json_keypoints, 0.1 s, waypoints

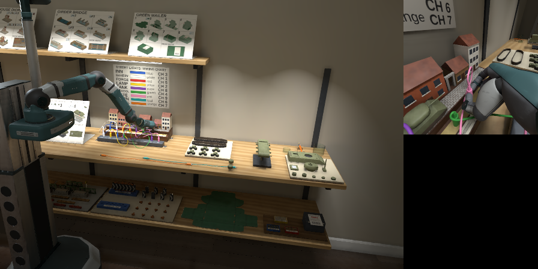R 431 654 71, -17 66 -73, 96 28 4, 2, tips 18 35 107, 18 58 108, 7 45 62. Base. Camera 1079 -1374 822, -12 93 -35, 99 15 4
{"arm": {"points": [450.8, 574.9, 158.1, 420.1, 651.4, 70.2, 441.0, 657.6, 71.0], "thumb": [17.6, 34.5, 106.7], "index": [18.4, 57.7, 107.6], "middle": [6.6, 44.9, 62.3]}, "base": [0.0, 0.0, 0.000]}

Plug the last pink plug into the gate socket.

{"arm": {"points": [449.2, 580.4, 152.1, 419.7, 652.0, 59.9, 438.7, 658.7, 61.2], "thumb": [18.4, 39.9, 103.7], "index": [19.0, 53.7, 105.6], "middle": [6.6, 44.9, 62.2]}, "base": [0.6, 0.0, 0.000]}
